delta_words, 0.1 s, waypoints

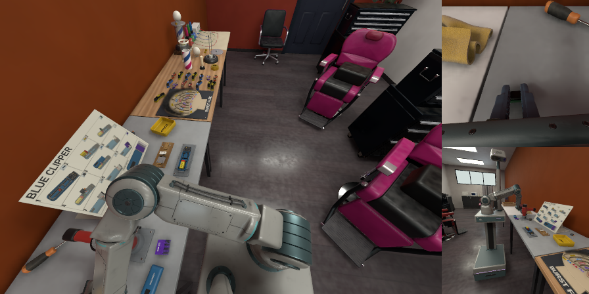R -471 703 -127, -77 64 -7, -9 0 100, 15. Base. Camera 730, 0 81 59, 100 0 0

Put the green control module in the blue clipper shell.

R up 9 away 1 close 14 B500500500
